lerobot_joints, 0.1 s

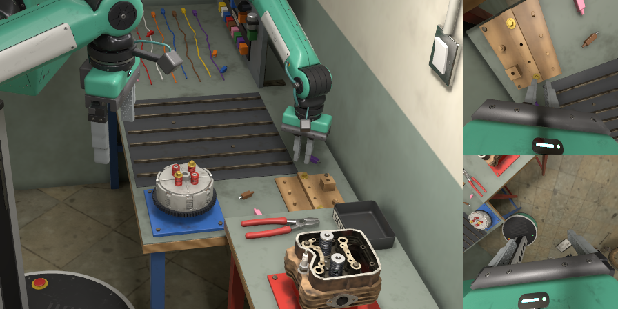R joints 156 82 -132 124 -70 105 -139, 394 -424 502, 0 0 -100, 0 -100 0, 110. L joints 80 32 -114 78 -92 59 -51, 642 223 79, 0 -1 -100, -99 15 0, 16. Torso joints 769. Base. Camera 728 -1354 1138, -14 82 -56, 98 20 5
{"right_j1.pos": 156.5, "right_j2.pos": 81.7, "right_j3.pos": -132.0, "right_j4.pos": 123.7, "right_j5.pos": -69.7, "right_j6.pos": 105.3, "right_j7.pos": -138.6, "right_grip.pos": 100, "left_j1.pos": 80.1, "left_j2.pos": 32.5, "left_j3.pos": -114.2, "left_j4.pos": 77.9, "left_j5.pos": -92.0, "left_j6.pos": 58.9, "left_j7.pos": -51.0, "left_grip.pos": 15, "t1.pos": 769.4, "forward.pos": 0.0, "left.pos": 0.0, "turn_left.pos": 0.0}

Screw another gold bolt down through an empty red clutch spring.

{"right_j1.pos": 156.5, "right_j2.pos": 81.8, "right_j3.pos": -132.0, "right_j4.pos": 123.7, "right_j5.pos": -69.7, "right_j6.pos": 105.3, "right_j7.pos": -138.6, "right_grip.pos": 100, "left_j1.pos": 78.4, "left_j2.pos": 31.4, "left_j3.pos": -113.8, "left_j4.pos": 74.0, "left_j5.pos": -91.8, "left_j6.pos": 58.0, "left_j7.pos": -50.8, "left_grip.pos": 15, "t1.pos": 769.4, "forward.pos": 0.0, "left.pos": 0.0, "turn_left.pos": 0.0}
